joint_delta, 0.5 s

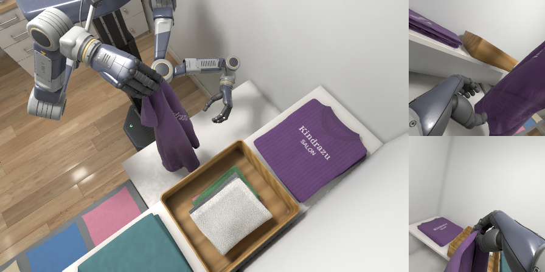R joints 26 109 -32 72 70 -84 37, 563 -75 773, 35 49 -80, 87 15 47, 0, tips 13 56 117, 23 58 126, 3 60 126, -13 51 122, -28 53 109. L joints -32 68 99 92 4 -110 -32, 547 118 342, 3 -93 -38, -100 1 -9, 49, tips 15 -15 124, 21 -79 125, 4 -79 126, -13 -79 122, -28 -81 110. Torso joints 679. Base. Camera 920 -181 1286, -30 22 -93, 59 81 0

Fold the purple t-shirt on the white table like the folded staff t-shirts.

R500500500501500500500500t506520487i496475488m501487494r500500500 L580410377496626444610499t500500500i500500500m500500500r500500500l500500500 B500500500
